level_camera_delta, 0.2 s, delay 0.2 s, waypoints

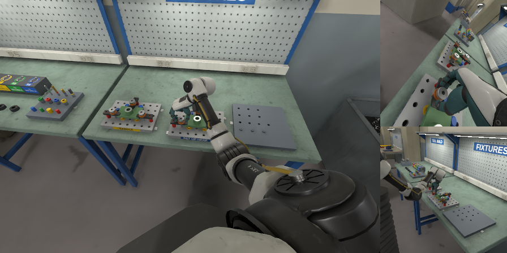R -46 588 540, 1 100 0, -99 1 17, 36, tips 15 21 124, 23 72 126, 6 72 125, -10 40 66, -22 39 59. Base. Head -30 50. Camera 1535, 0 77 64, 100 0 0

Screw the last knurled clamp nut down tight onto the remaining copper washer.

R500499500499432501475t500508500i500494500m500491500r500500499l500500500 B500499500 E501500
